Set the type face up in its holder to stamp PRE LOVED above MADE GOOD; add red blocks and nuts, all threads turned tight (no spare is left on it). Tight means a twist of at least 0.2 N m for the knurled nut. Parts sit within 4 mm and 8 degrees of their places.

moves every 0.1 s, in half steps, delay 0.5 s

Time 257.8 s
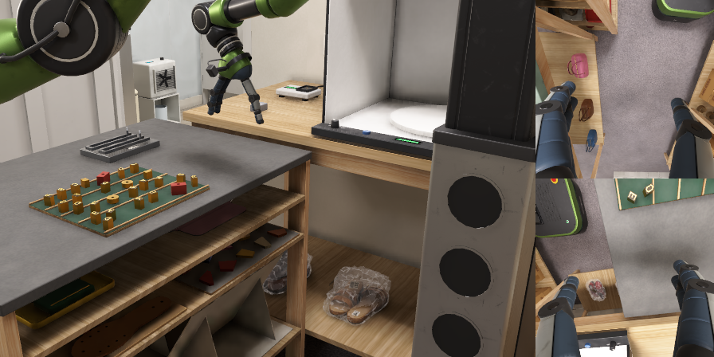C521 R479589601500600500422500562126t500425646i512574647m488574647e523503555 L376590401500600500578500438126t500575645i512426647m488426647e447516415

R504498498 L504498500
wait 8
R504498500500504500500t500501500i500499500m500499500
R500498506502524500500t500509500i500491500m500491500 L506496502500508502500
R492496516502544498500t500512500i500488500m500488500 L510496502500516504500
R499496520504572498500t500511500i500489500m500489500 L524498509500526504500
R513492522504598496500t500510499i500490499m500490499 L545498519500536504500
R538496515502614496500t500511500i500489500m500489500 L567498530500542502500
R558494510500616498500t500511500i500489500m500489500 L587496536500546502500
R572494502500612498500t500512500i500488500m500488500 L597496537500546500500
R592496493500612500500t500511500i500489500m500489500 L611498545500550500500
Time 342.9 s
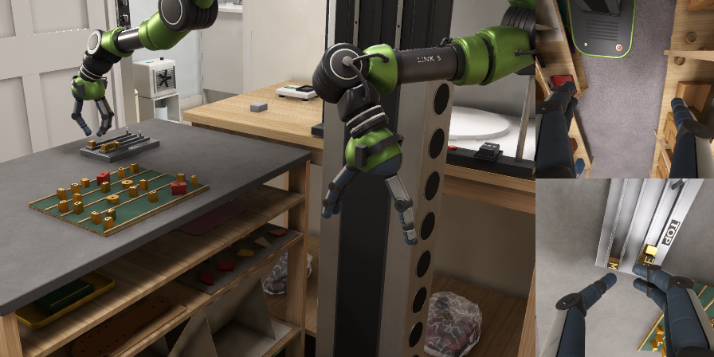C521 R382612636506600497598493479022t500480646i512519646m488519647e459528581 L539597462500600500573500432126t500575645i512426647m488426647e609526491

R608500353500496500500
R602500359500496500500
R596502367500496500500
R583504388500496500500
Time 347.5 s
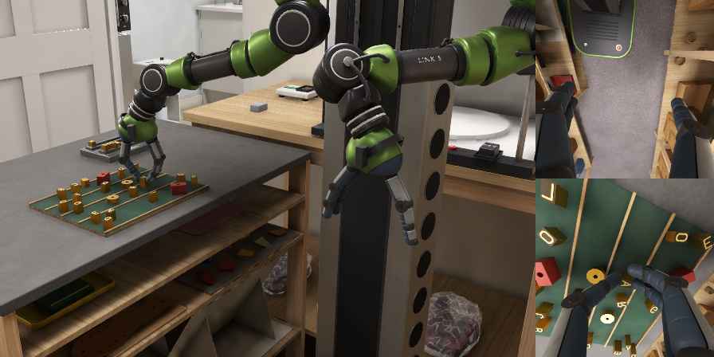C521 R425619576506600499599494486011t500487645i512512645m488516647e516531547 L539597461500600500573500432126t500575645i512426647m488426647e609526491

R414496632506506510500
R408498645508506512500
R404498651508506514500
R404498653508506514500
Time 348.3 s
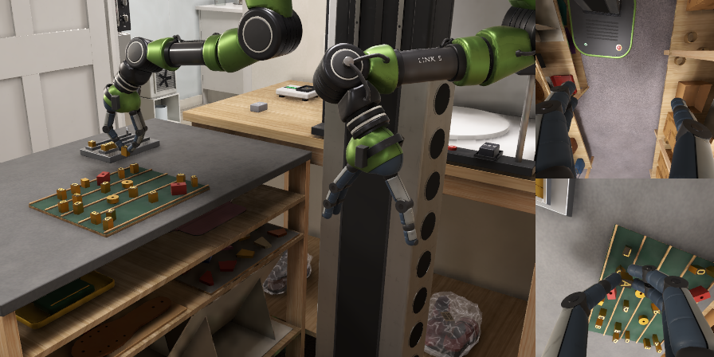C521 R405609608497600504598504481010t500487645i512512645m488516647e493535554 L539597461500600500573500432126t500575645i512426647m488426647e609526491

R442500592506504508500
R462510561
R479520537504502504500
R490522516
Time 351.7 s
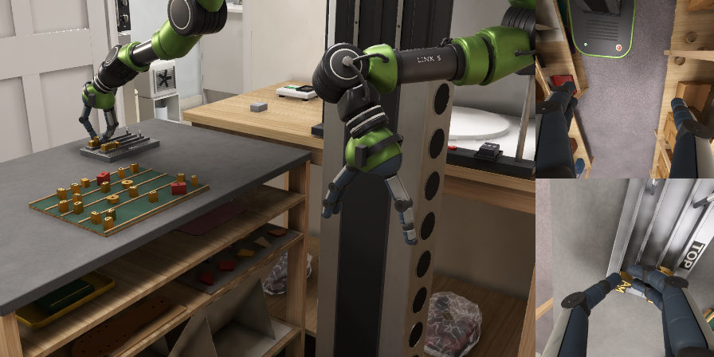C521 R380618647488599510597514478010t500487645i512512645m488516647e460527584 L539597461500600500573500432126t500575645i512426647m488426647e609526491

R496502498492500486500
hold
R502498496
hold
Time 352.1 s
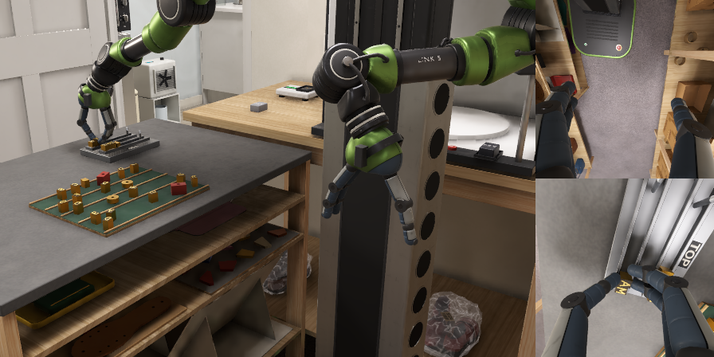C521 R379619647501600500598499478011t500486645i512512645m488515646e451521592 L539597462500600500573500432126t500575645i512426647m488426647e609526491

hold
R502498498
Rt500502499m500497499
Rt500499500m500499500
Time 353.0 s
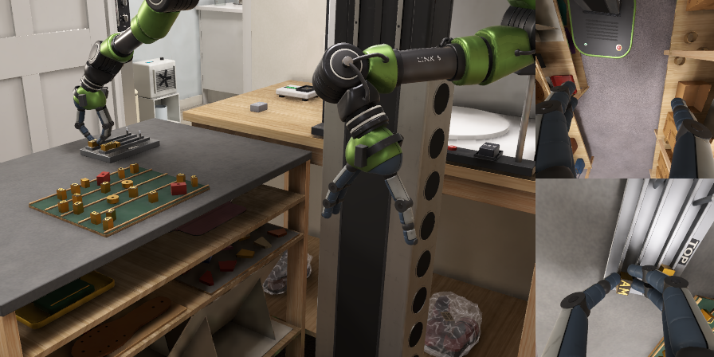C521 R378620647507600497597493478012t500485645i512512645m488515646e445516596 L539597462500600500573500432126t500575645i512426647m488426647e609526491

Ri500502501
Ri500502501
Ri500502501
hold
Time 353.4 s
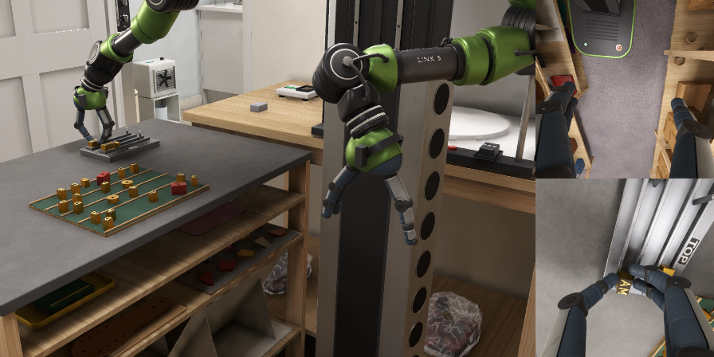C521 R378620647507600497597493478020t500481646i512517646m488519646e445516596 L539597462500600500573500432126t500575645i512426647m488426647e609526491

Ri500501500
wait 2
R502488500
R502476500
R502460498
R502452494500498500500
R503458480500494500500
R505472462500486500500
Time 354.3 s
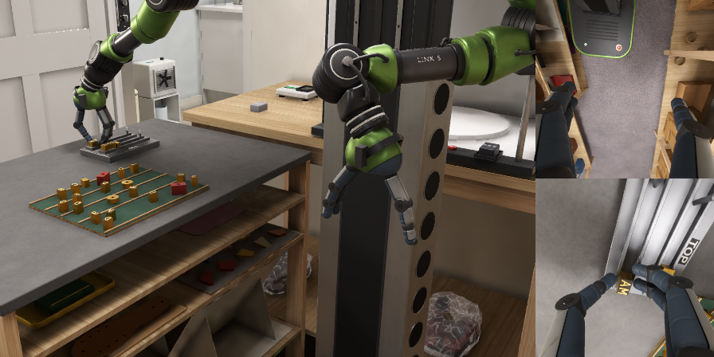C521 R378619647507600497597493478022t500480646i512519646m488519646e445516596 L539597462500600500573500432126t500575645i512426647m488426647e609526491

R508488434500476500500
R509494406500466500500
R511498376500454500500
R514498356500446500500
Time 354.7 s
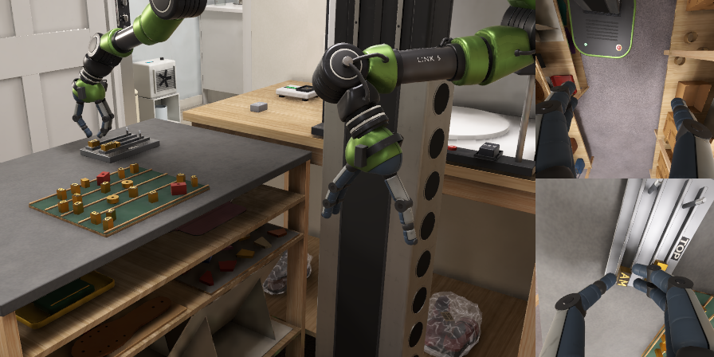C521 R378613646507600497598493480022t500480646i512519646m488519646e450521591 L539597461500600500573500432126t500575645i512426647m488426647e609526491

R516498342500442500500
R516498338500440500500
R515500336500440502500
R515500336498438502500
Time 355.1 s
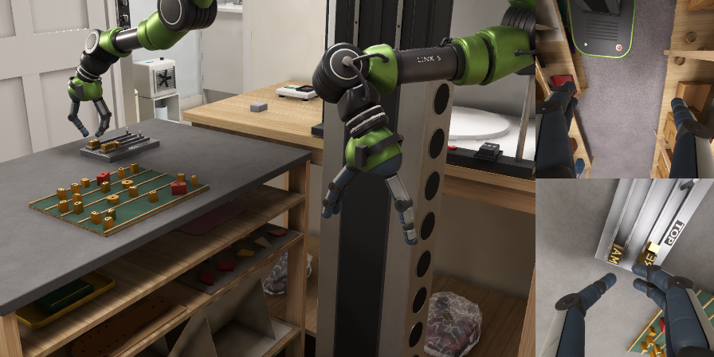C521 R379612632507600498600493497022t500480646i512519646m488519646e457527582 L539597462500600500573500432126t500575645i512426647m488426647e609526491

R515500336498438502500
R515498336498438500500
R515500336498440500500
R516500338498440500500
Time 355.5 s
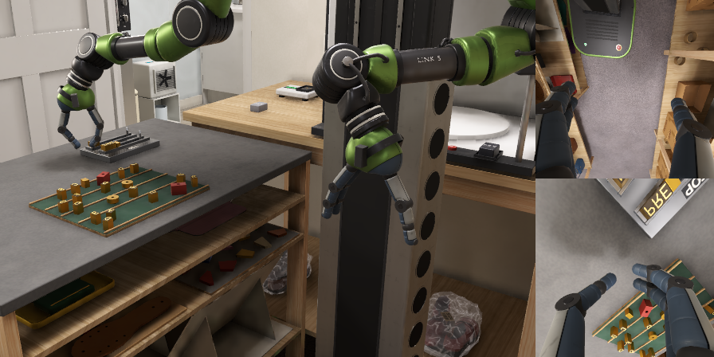C521 R382611602507600503593493535022t500480646i512519646m488519646e467532569 L539597461500600500573500432126t500575645i512426647m488426647e609526491

R516500344498442502500
R514500352498444502500
R511502374498454502500
R509508400498462500500
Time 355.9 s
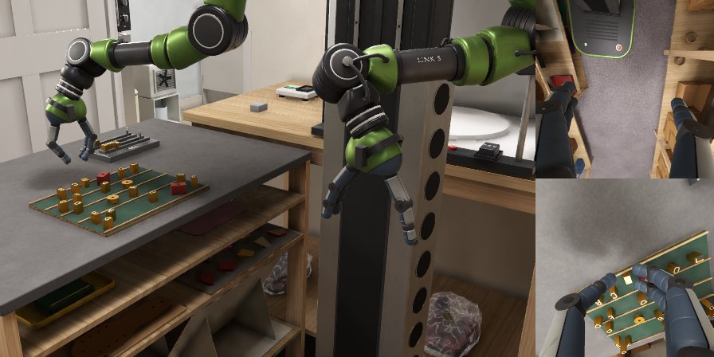C521 R384611578506600505578493563022t500480646i512519646m488519646e475535561 L539597461500600500573500432126t500575645i512426647m488426647e609526491

R506520432498476500500
R505532460498484500500
R502532482
R502524494
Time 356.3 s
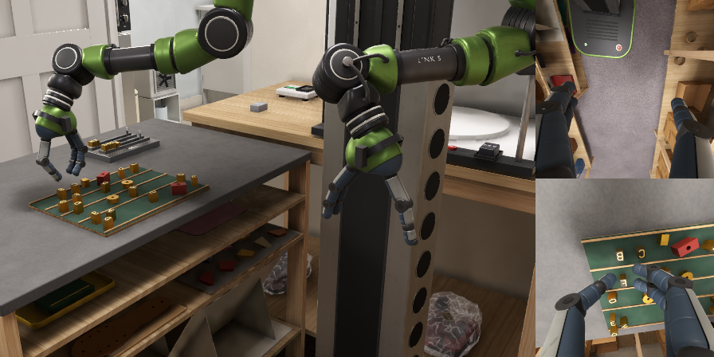C521 R386612550503600506551493586022t500480646i512519646m488519646e478535558 L539597461500600500573500432126t500575645i512426647m488426647e609526491

R500512500
hold
hold
R502500500
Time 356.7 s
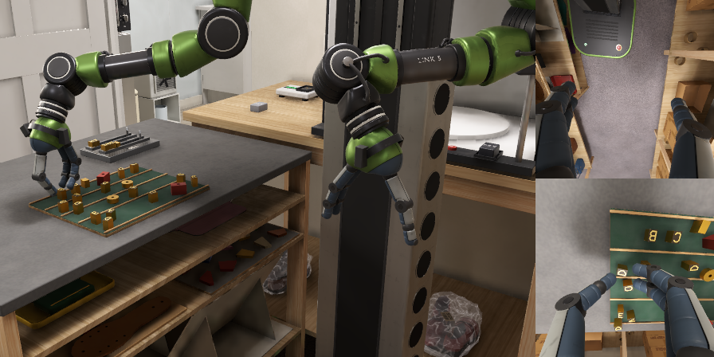C521 R387617543502600506543494590022t500480646i512519646m488519646e476535557 L539597461500600500573500432126t500575645i512426647m488426647e609526491

hold
hold
hold
hold
hold
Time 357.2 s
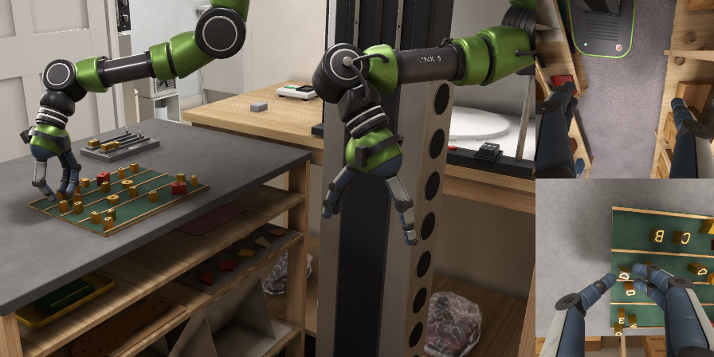C521 R387618543502600506543494590022t500480646i512519646m488519646e475535557 L539597461500600500573500432126t500575645i512426647m488426647e609526491

R502498502
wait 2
R502504504
R500510504
R500518504
R500522502t500504500i500496500m500497500
R502522502t500505500i500495500m500496500
R502518502t500505500
Rt500505500i500496500m500496500
Rt500502499i500499500m500499500
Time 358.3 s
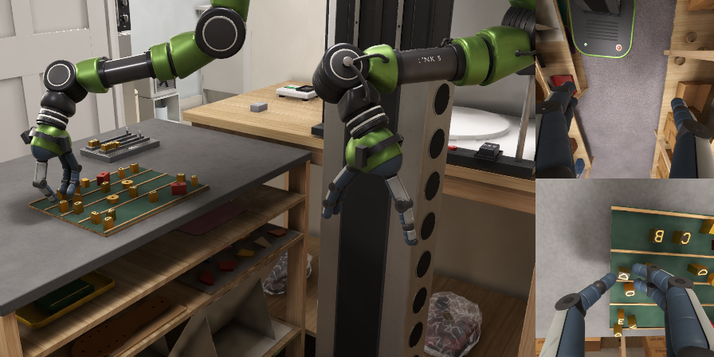C521 R387619543502600506543494590022t500480646i512519646m488519646e475535557 L539597461500600500573500432126t500575645i512426647m488426647e609526491

R502500500t500504498i500498499m500498499
Rt500503498
Rt500504499i500498499m500496499
Rm500495499
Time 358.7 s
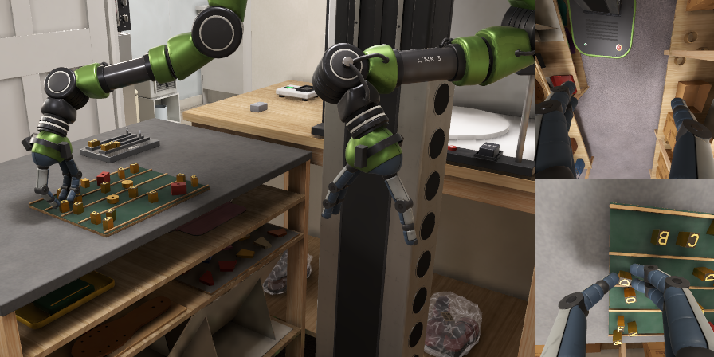C521 R387623544503600505543494590014t500484646i512514646m488516646e473534557 L539597461500600500573500432126t500575645i512426647m488426647e609526491

hold
Ri500499500
R502494500
R502484500
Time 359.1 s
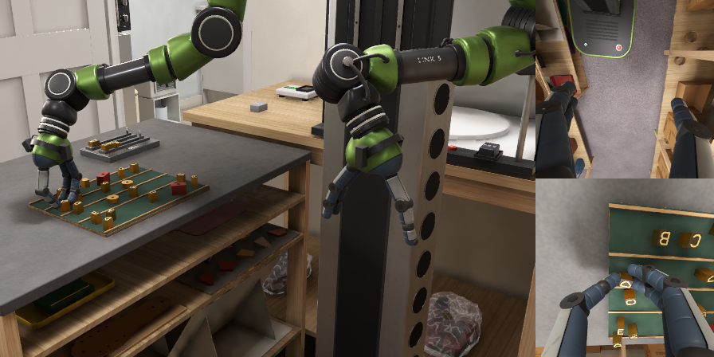C521 R387623544502600506543494590011t500486645i512512646m488516646e473534557 L539597461500600500573500432126t500575645i512426647m488426647e609526491

R502468502
R500450502
R500440512500504500500
R501436526500510500500
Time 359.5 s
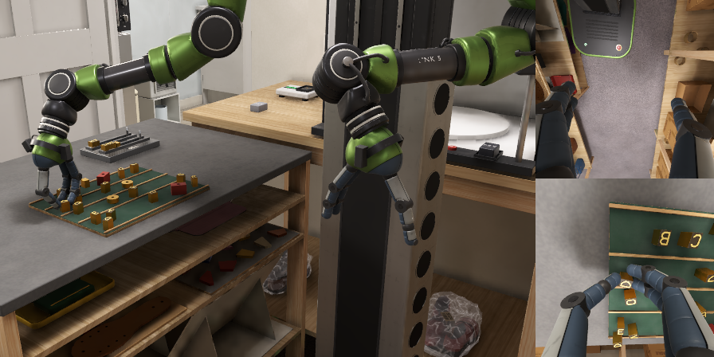C521 R387623544502600506543494590010t500486645i512511645m488516647e473534557 L539597461500600500573500432126t500575645i512426647m488426647e609526491

R499446552498520502500
R498462582496530504500
R497480612496542506500
R498492638496550508500
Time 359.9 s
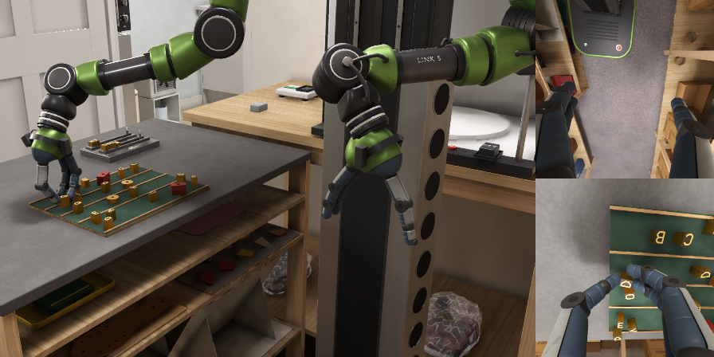C521 R387617544502600506543494590010t500486645i512511645m488516647e476535557 L539597461500600500573500432126t500575645i512426647m488426647e609526491

R496496656496558508500
R496498664496560510500
R495498668498562510500
R495500668498562512500
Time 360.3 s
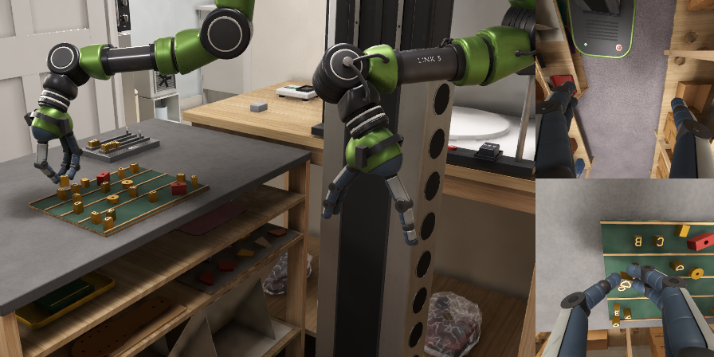C521 R386609553502600504554496584010t500486645i512511645m488516647e479535558 L539597461500600500573500432126t500575645i512426647m488426647e609526491

R495498668500562512500
R497500666500562512500m500494498
R497498668504562512500
R497500666504564510500
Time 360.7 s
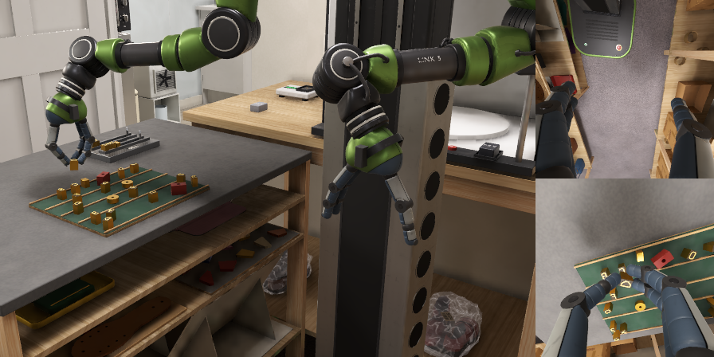C521 R385609582497600501581502559010t500486645i512511645m488516647e479535561 L539597461500600500573500432126t500575645i512426647m488426647e609526491

R494498664504562510500
R494498656504560510500
R496498640506552510500
R495500616506544508500
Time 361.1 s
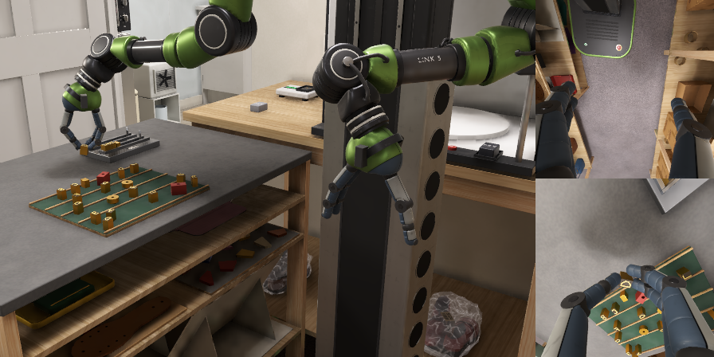C521 R384609607491600502595508531010t500486645i512511645m488516647e475534566 L539597461500600500573500432126t500575645i512426647m488426647e609526491

R496508586506532506500
R497518554504522502500
R501524528
R500522512502506500500
